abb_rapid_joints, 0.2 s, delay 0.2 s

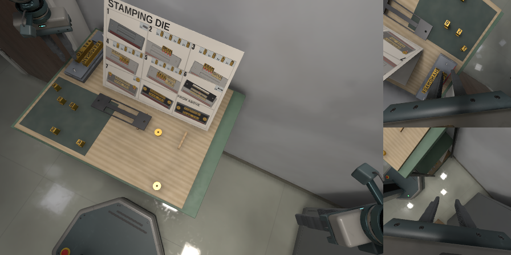R joints 99 74 -90 110 95 -97 -2, 511 -475 206, 0 1 -100, 61 -79 0, 50. L joints 102 53 -115 93 97 -73 -98, 633 384 92, 1 -1 -100, -69 72 -1, 25. Torso joints 731. Base. Camera 381 -155 717, 35 7 -94, 46 -88 10
T_ROB_R: MoveAbsJ [99.3,74.4,-90.0,109.5,95.5,-97.0,-2.4], vmax, fine, tool0;
T_ROB_R: g_MoveTo 50.0;
T_ROB_L: MoveAbsJ [101.9,52.6,-115.0,93.2,96.5,-73.3,-98.3], vmax, fine, tool0;
T_ROB_L: g_MoveTo 25.0;
Set_torso [730.5];
Set_base [0.0,0.0,0.0];

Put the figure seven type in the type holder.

T_ROB_R: MoveAbsJ [99.3,74.3,-90.0,109.4,95.5,-97.0,-2.4], vmax, fine, tool0;
T_ROB_L: MoveAbsJ [103.0,63.7,-118.0,108.6,97.3,-68.7,-60.3], vmax, fine, tool0;
